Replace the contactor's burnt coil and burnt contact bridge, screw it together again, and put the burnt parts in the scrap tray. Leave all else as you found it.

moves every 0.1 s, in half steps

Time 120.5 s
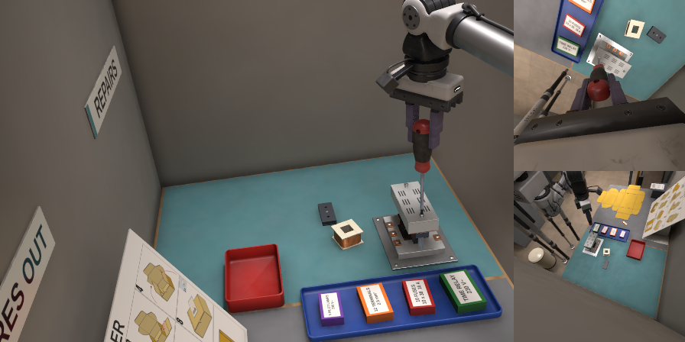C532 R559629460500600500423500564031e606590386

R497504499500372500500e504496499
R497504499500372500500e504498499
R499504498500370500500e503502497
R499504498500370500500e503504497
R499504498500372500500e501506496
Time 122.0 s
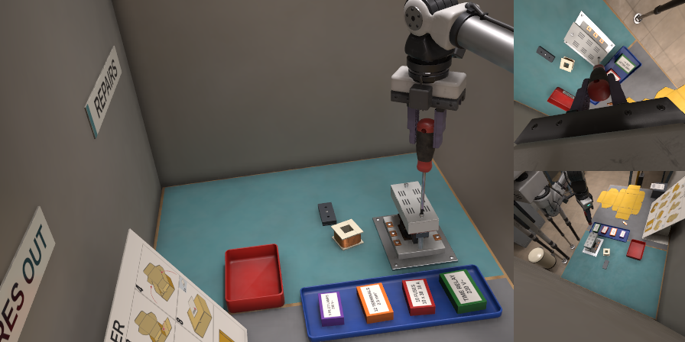C532 R560629460500600501589500455031e608589385

R500504500500420500500
hold
hold
R500504500498498501500
hold
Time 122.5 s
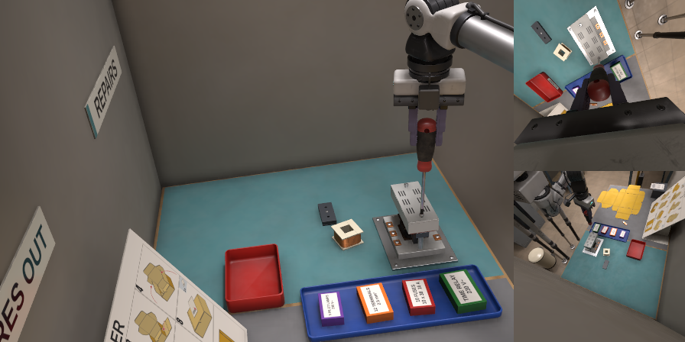C532 R560629460500600501597500477031e608589385

hold
R497498499
R497492499500508500500
R499490498500550500500
R499494498499596503500
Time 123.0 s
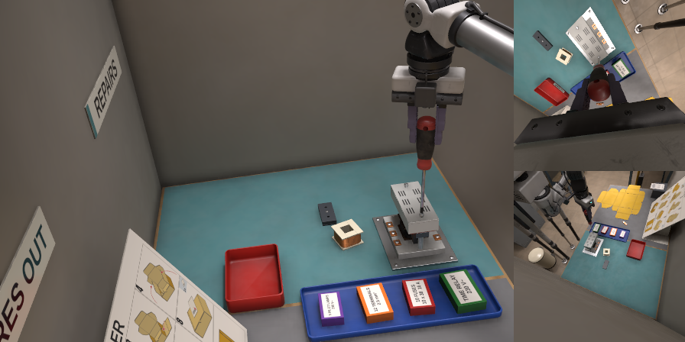C532 R560628460500600501590500456031e606591385

R497500499499620503500e454560494
R497502499498626501500e472534498
R500500500498626501500e490510501
R499498498500626500500e498500501
R497500499500626500500e503496501
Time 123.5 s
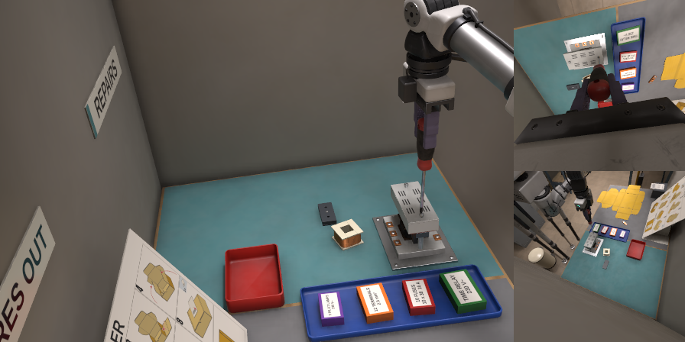C532 R559628460500600500500500400031e600599384

R496500501500626500500e503494501
R497500503498628501500e501490504
R498498501499628503500e494502502
R498500501501626502500e494508500
R499500503500626500500e494506500
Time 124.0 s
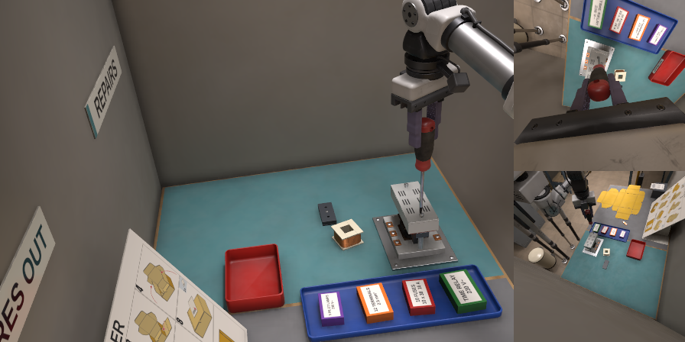C532 R559628460500600500410500456031e599599385

R499500503500628500500e499496503
R501498504500628500500e503494501
R501498502501626502500e504494501
R501500502499626503500e503494501
R503500501499626503500e504496499
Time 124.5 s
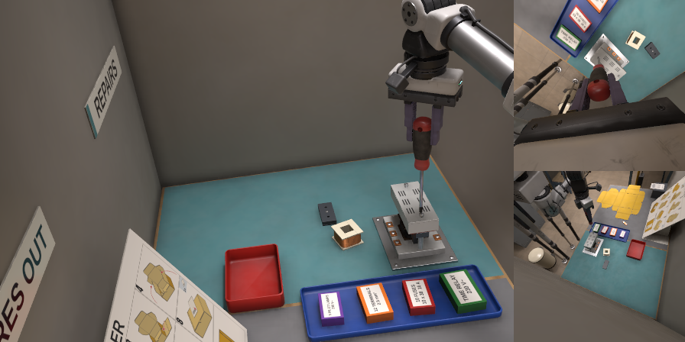C532 R559628460500600500421500562031e599598385

R503500501500628500500e494506502
R503500501500628500500e494508500
R503500501500628500500e498502501
R503500501500626500500e504496499
R502500499500618500500e494510500
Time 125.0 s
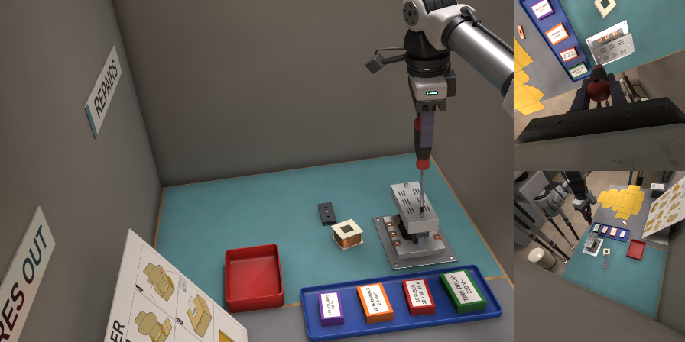C532 R559628461500600500521500598031e599599385

R502506499501578502500e495514497
R500512500500524500500e508496498
R500510500500456500500e529464499
R498506501500404500500e546440504
R498506501500378500500e542444507
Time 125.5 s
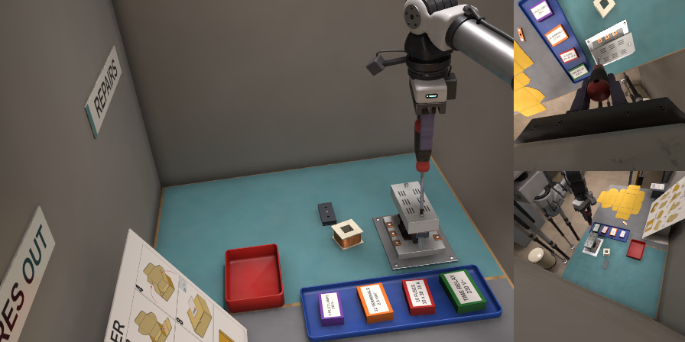C532 R560629461499600500513500599031e603594385

R496504499499372498500e523466507
R497504499499370498500e508488504
R497504499502370499500e502500499
R497504499500370500500e499502498
R497504499500372500500e497504499
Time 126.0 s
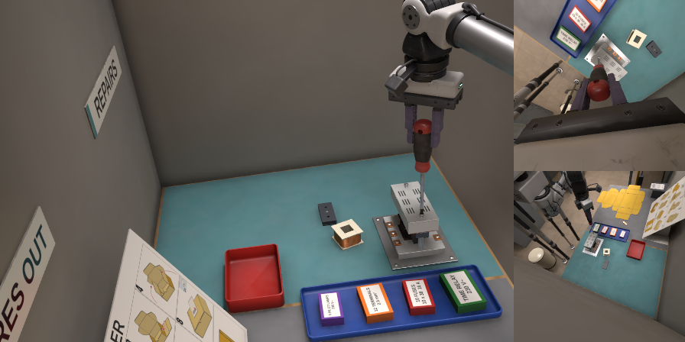C532 R559629460500600499411500545031e606589386

R497504499502372499500e499508496
R499504498502370499500e501506496
R499504498502370499500e503504497
R499504498500370500500e510494499
R499504498500372500500e510494499
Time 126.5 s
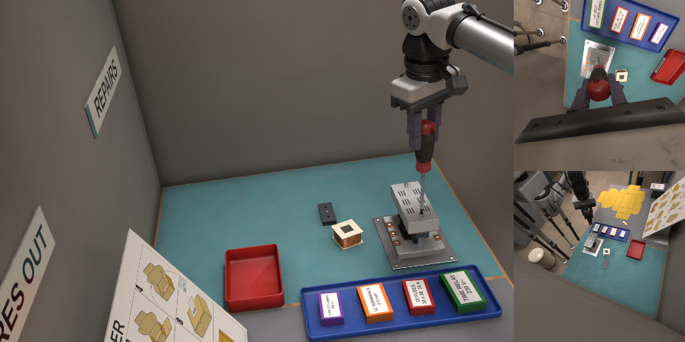C532 R559629460501600500421500439031e607589386

R499504498500372500500e506498498
R501504497500372500500e501506496
R502504499500370500500e501506496
R502504499500370500500e503502497
R500504500500370500500e504498499
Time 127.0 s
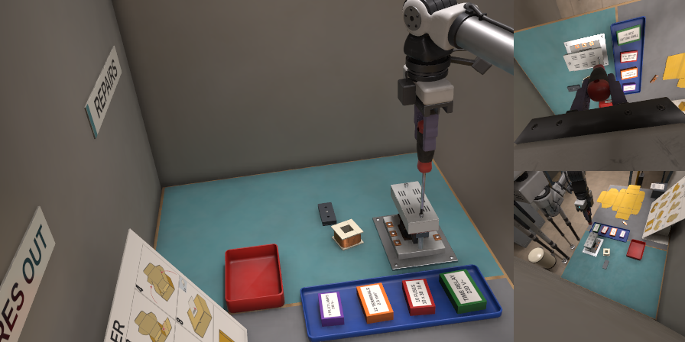C532 R560629460501600500520500402031e607589386

R500504500500370500500e504498499
R501504502500372500500e504498501
R501504502500372500500e502500499
R501504502500380500500e504496501
R500504500500420500500
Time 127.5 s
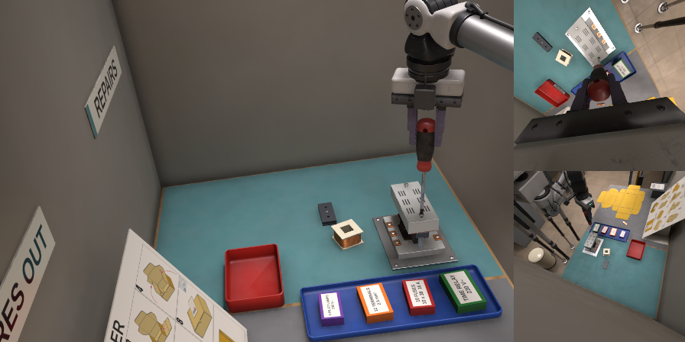C532 R560629460500600500596500471031e608588386

R500504500500466500500
hold
hold
R500496500e491510499
R499492498500506500500e482520497
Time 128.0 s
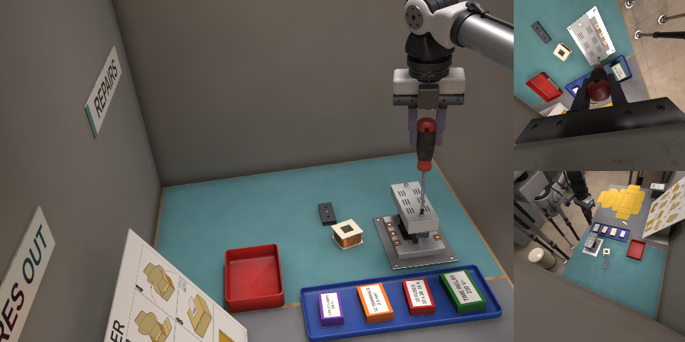C532 R560628460500600500597500477031e609588386

R499492498500548500500
R499496498499596503500
R497500499499622503500e452564495
R497500499500626500500e475530500
R497500499500626500500e494504502
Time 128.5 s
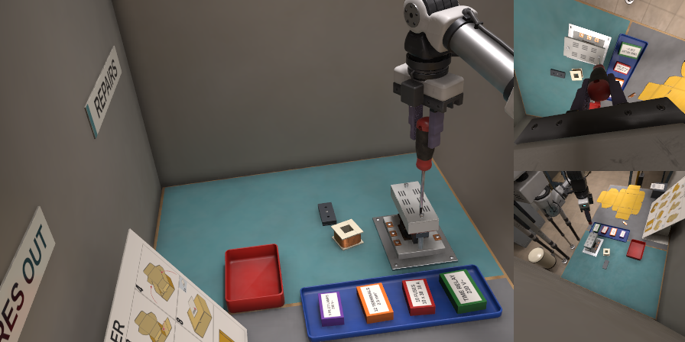C532 R559628460500600501543500410031e600600384

R499498498498626501500e503492501
R498500501498626501500e501494502
R498500501500626500500e499498503
R496500501500626500500e498500501
R498498501501628502500e498500501
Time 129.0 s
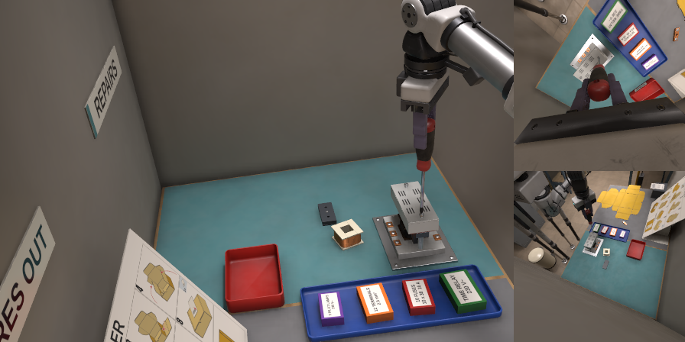C532 R559628460501600500447500415031e600599385

R499498503501628502500e499496503
R499500503501628502500e503494501
R499500503498626501500e503492501
R501500502498626501500e494504502
R501500502500626500500e494508500
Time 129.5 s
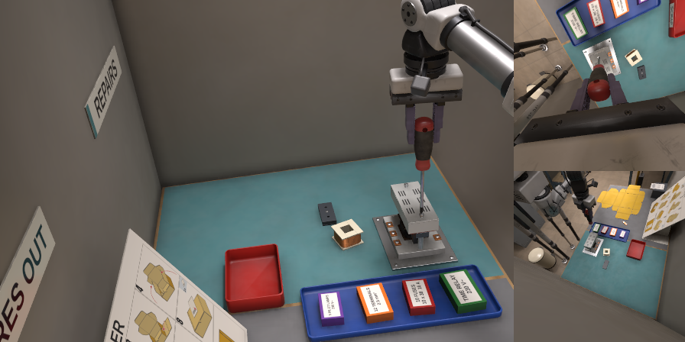C532 R559628460500600499402500522031e599598385

R501500502501628502500e499504498
R501500504501628502500e502498499
R503500503500628500500e503494501
R503500501500626500500e504494501
R502498499500626500500e506496498
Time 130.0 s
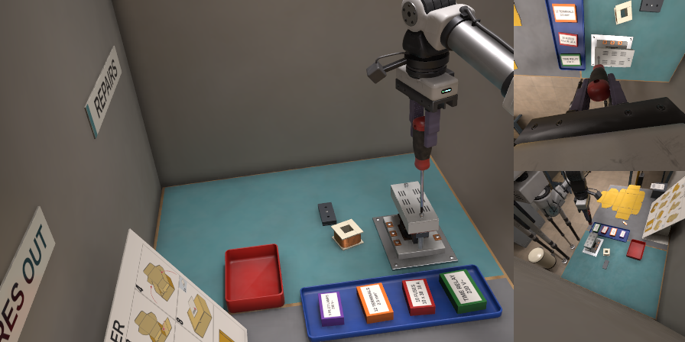C532 R559628461500600500477500597031e599598385

R504498499501626502500e496508499
R502500499501620502500e496508499
R502508499500578500500
R500512500e499506498
R500510500500506500500e502502499
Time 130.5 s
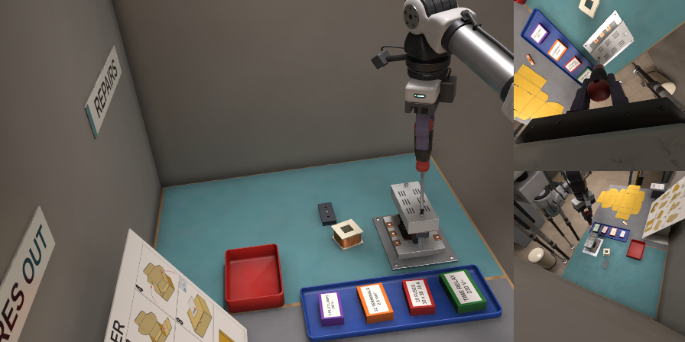C532 R559629461500600500544500590031e599600385

hold
hold
hold
R500504500500486500500
R500504500500472500500
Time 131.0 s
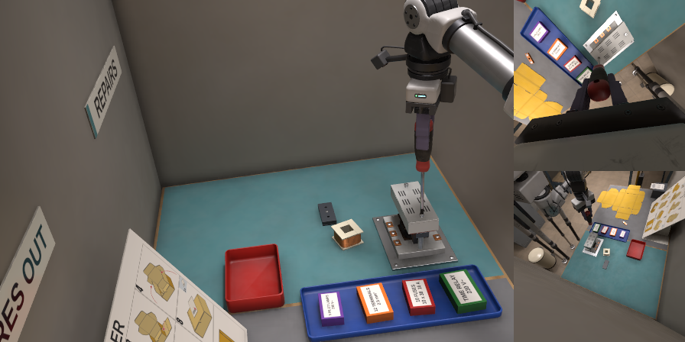C532 R560629461500600500539500592031e599599385

R500504500500466500500
R498504501500464500500e515478501
R498504501500464500500
R498504501500464500500
R500504500500466500500e516480503
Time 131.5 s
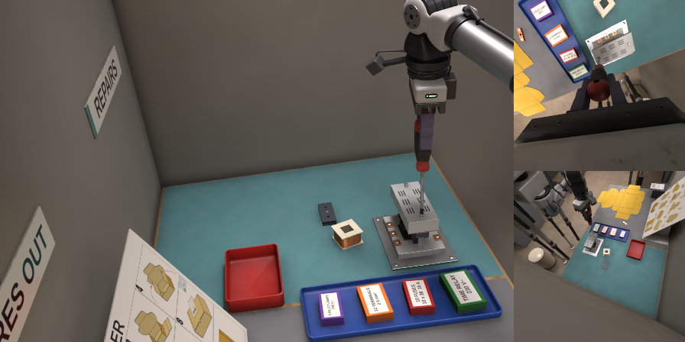C532 R559629461500600500510500599031e603595385

R500504500500466500500
R500504500500464500500
R498504501499464498500
R498504501499464498500
R498504501500464500500e504492501
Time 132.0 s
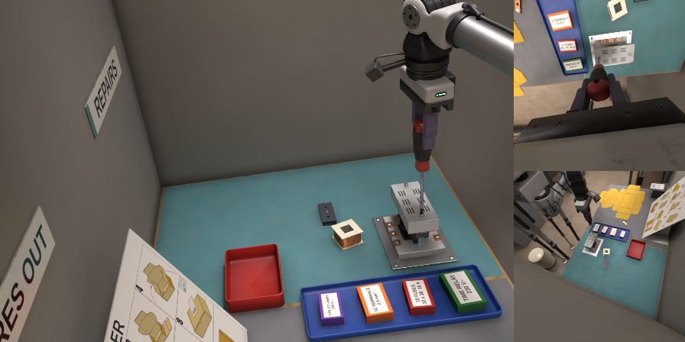C532 R559629461500600500480500598031e606590386

R500504500500464500500e497506497
R499504498500466500500
R499504498500466500500
R499504498500464500500e502500499
R500504500500464500500e493510498
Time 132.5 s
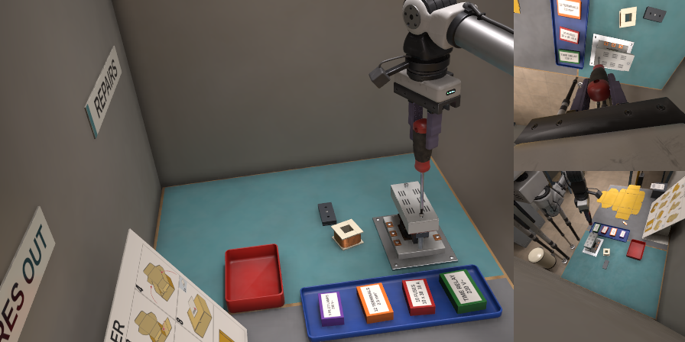C532 R559629461500600500452500588031e606590386

R498504501500464500500
R498504501500466500500
R498504501500466500500e499502498
R500504500500464500500e492514496
R499504498502464499500
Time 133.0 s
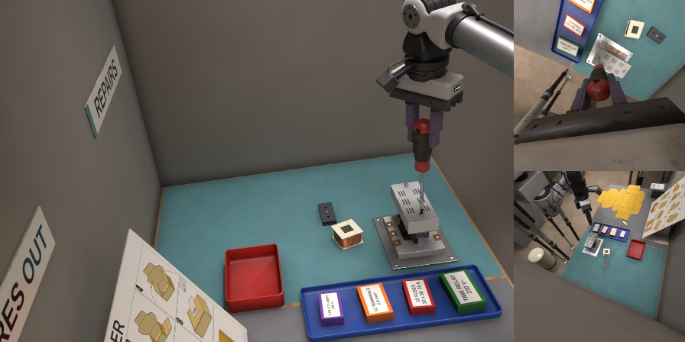C532 R559629461500600499428500570031e605590386

R499504498502464499500
R498504501500464500500
R498504501500464500500e500498500
R498504501500466500500e492512496
R499504498502466499500
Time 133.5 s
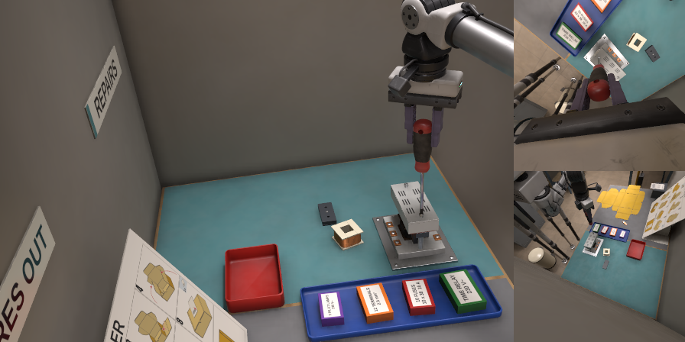C532 R559629460500600499411500546031e605590386

R499504498500464500500
R500504500500464500500e501500497
R500504500500464500500e491512497
R498504501500466500500
R497504499500468500500
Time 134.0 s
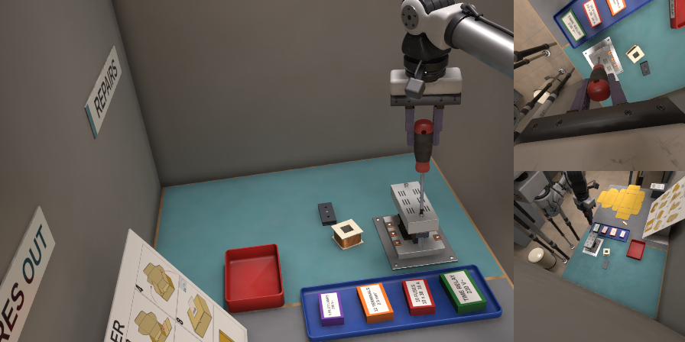C532 R559629460500600499402501518031e605590386

R500504500500478500500
hold
hold
hold
R499504498500450500500e499506498
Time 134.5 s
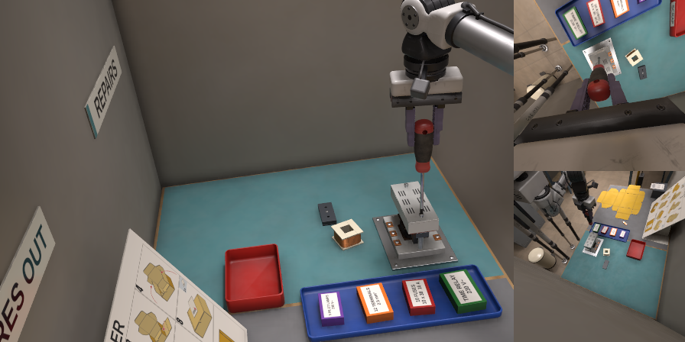C532 R559629460500600499400500509031e606589386

R499504498502402499500e501508496
R499504498502378499500e501508496
R499504498500376500500e499506496
R499504498500376500500e499508496
R499504498500376500500e501506497
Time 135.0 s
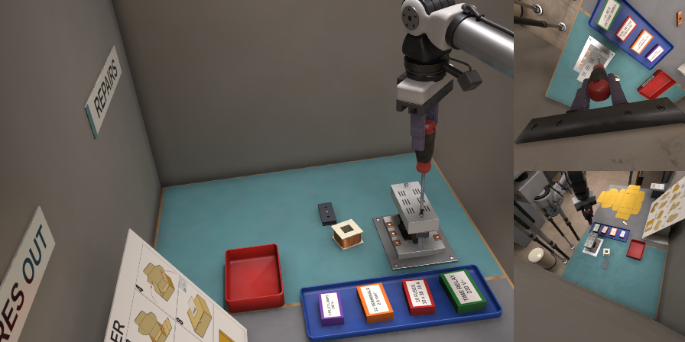C532 R559629460501600500442500418031e606590386

R502504499500376500500e508498498
R502504499500376500500e508496498
R502504499500376500500e503502497
R500504500500376500500e499506498
R500504500500376500500e499504498
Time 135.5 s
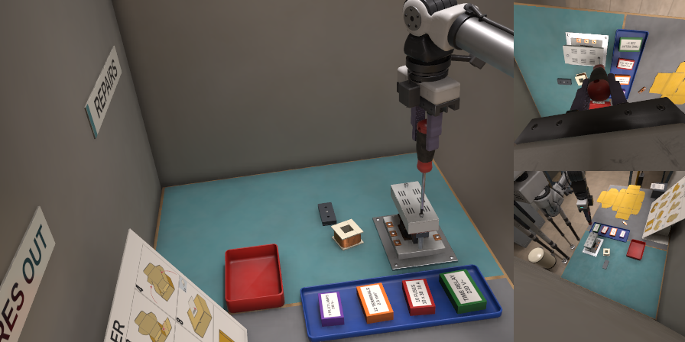C532 R560629460501600501545500411031e607590385

R501504502500376500500e502500499
R501504502498376501500e502498499
R501504502498384501500e497504499
R500504500500424500500
R500504500500466500500
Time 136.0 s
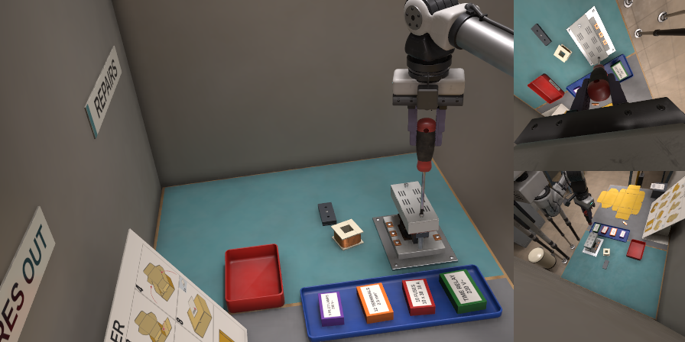C532 R560629460500600501597500476031e607590385

hold
hold
R499492498
R497482503500502500500
R488484527508516498500
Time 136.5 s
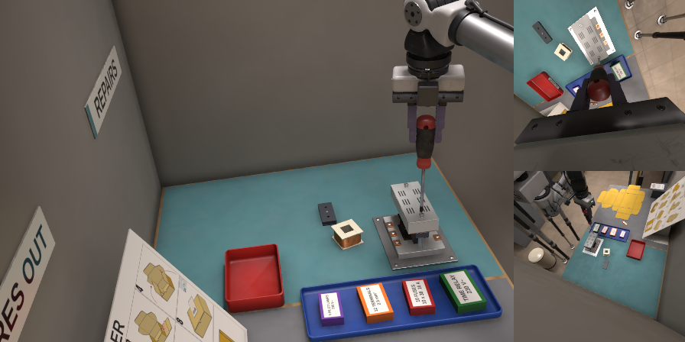C532 R560627461500600501597500476031e607589386

R475494559517534494500
R456504586526550489500
R443508603531556486500
R436512609530556482500
R436516609525554481500
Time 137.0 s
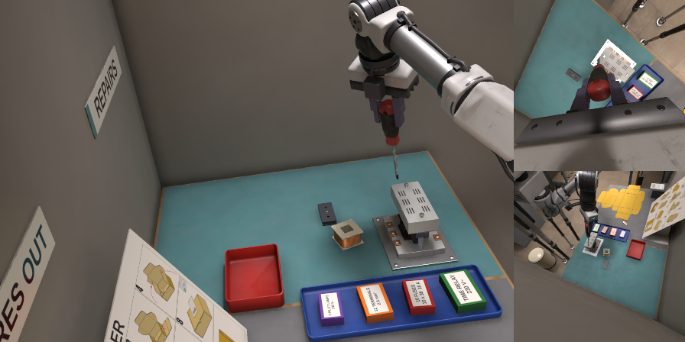C532 R547628484518596520577499436031e583600396

R438526606522550482500
R441534603517546482500
R445544602515542482500e417546613
R446550599513538483500e431540617
R450556598511536482500e446522620
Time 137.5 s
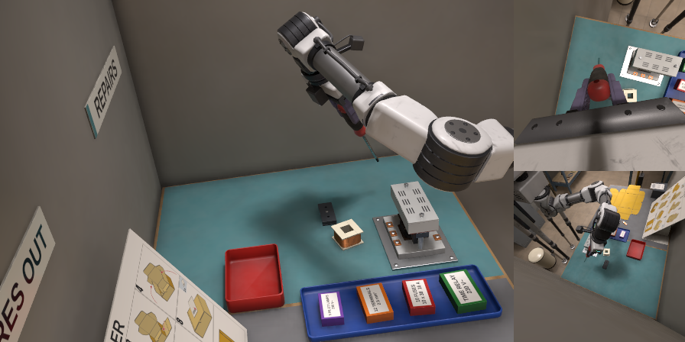C532 R532638510542588522547500412031e559612424

R451558596509534482500e457518627
R454562593508532485500e464526636
R459568587506530486500
R467568574505526488500
R475564559503518491500
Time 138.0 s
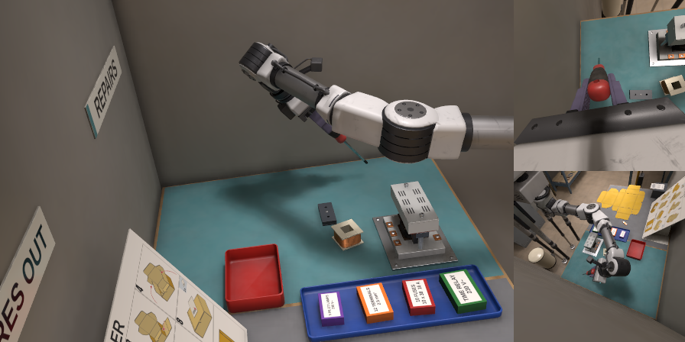C532 R522655532559580513521500402031e551621459

R485552532501510496500
R493542511
R498522501
R500508500
hold
hold
